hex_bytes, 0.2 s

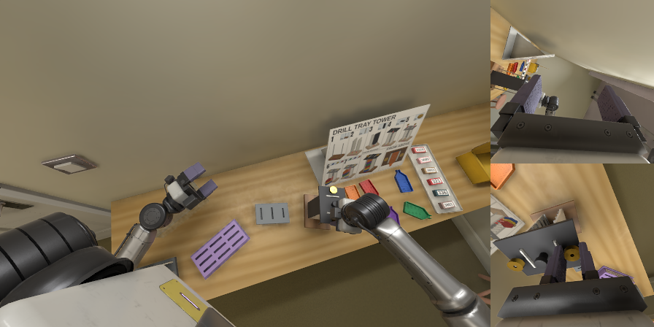R 314 671 76, 0 100 0, -20 0 -98, 24. L -120 550 184, 76 -4 65, -21 -96 18, 94. Base. Camera 867, 0 92 39, 100 0 0

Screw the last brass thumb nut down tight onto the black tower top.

8008008007FD7FCCB2FF9800800800800800800000800800800
